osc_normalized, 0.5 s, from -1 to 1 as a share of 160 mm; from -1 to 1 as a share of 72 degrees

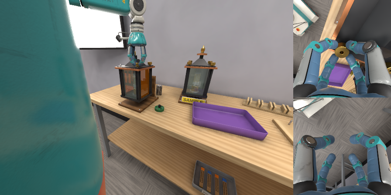R 274 -328 1094, 0 -1 -100, 24 -97 1, 41, tips 0 -27 123, 27 0 123, 0 27 123, -27 0 123. L 369 536 1031, -1 1 -100, -10 100 1, 24, tips 0 19 123, 19 0 124, 0 -19 123, -19 0 123. Base. Head 57 24. Camera 126 78 1073, 49 77 -41, 84 -54 0

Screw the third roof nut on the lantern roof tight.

[0.000, 0.000, 0.000, 0.000, 0.000, 0.000, 0.35, 0.000, 0.000, 0.000, 0.000, 0.000, 0.000, 0.000, 0.000, 0.000, 0.000, 0.000, 0.000, 0.001, 0.000, 0.000, -0.006, 0.009, -0.641, 0.67, 0.000, 0.021, 0.002, 0.000, 0.000, 0.000, 0.000, 0.003, -0.003, 0.030, 0.000, 0.001, 0.000, 0.000, 0.000, 0.000, 0.000]
